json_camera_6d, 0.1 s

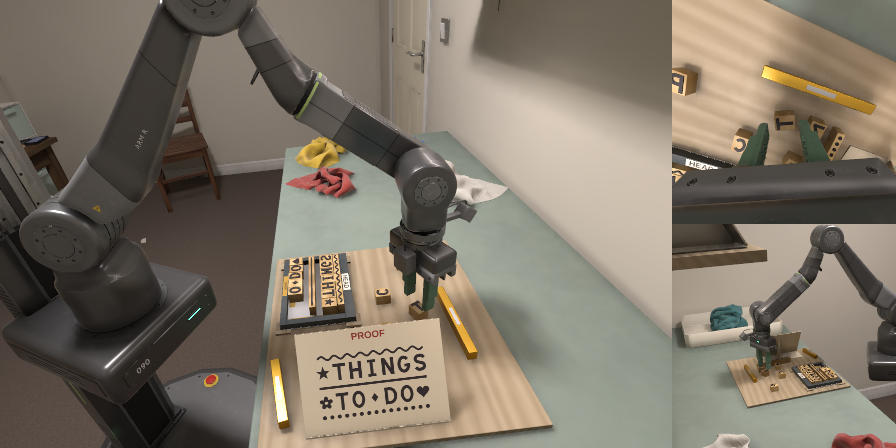R 147 126 647, 8 84 53, 51 42 -75, 38. Base. Camera 519, -9 -84 -53
{"arm": {"position": [0.147, 0.126, 0.647], "rotation": [0.859, -0.330, 0.391, 0.505, 0.423, -0.752], "gripper": 0.038}, "base": [0.000, 0.000, 0.000]}

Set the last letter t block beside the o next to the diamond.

{"arm": {"position": [0.147, 0.129, 0.648], "rotation": [0.860, -0.329, 0.390, 0.504, 0.424, -0.753], "gripper": 0.038}, "base": [0.000, 0.000, 0.000]}
